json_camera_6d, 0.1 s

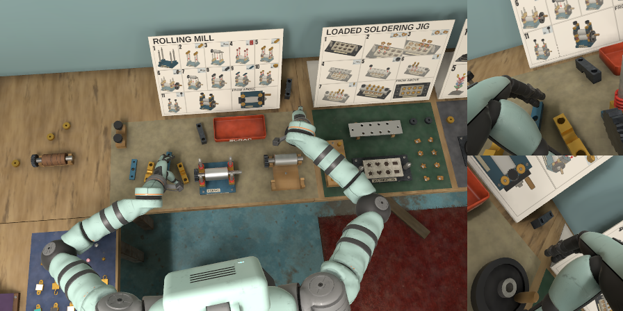R 219 -96 1398, 20 32 93, 2 -95 32, 81, tips 13 -10 103, 18 88 105, 3 89 105. L -188 50 1359, 44 13 89, 36 88 -30, 81, tips 13 11 103, 18 -89 104, 4 -90 106. Base. Camera 1364, 1 -32 -95
{"right": {"position": [0.219, -0.096, 1.398], "rotation": [-0.979, 0.045, 0.200, 0.022, -0.947, 0.322], "gripper": 0.081, "thumb": [0.013, -0.010, 0.103], "index": [0.018, 0.088, 0.105], "middle": [0.003, 0.089, 0.105]}, "left": {"position": [-0.188, 0.050, 1.359], "rotation": [0.822, -0.458, -0.338, 0.365, 0.880, -0.304], "gripper": 0.081, "thumb": [0.013, 0.011, 0.103], "index": [0.018, -0.089, 0.104], "middle": [0.004, -0.090, 0.106]}, "base": [0.000, 0.000, 0.000]}

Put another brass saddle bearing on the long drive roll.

{"right": {"position": [0.219, -0.096, 1.399], "rotation": [-0.979, 0.045, 0.200, 0.022, -0.946, 0.323], "gripper": 0.081, "thumb": [0.013, -0.011, 0.103], "index": [0.018, 0.089, 0.104], "middle": [0.004, 0.089, 0.105]}, "left": {"position": [-0.174, 0.052, 1.380], "rotation": [0.822, -0.458, -0.337, 0.366, 0.880, -0.303], "gripper": 0.080, "thumb": [0.013, 0.011, 0.103], "index": [0.018, -0.089, 0.104], "middle": [0.004, -0.089, 0.105]}, "base": [0.000, 0.000, 0.000]}
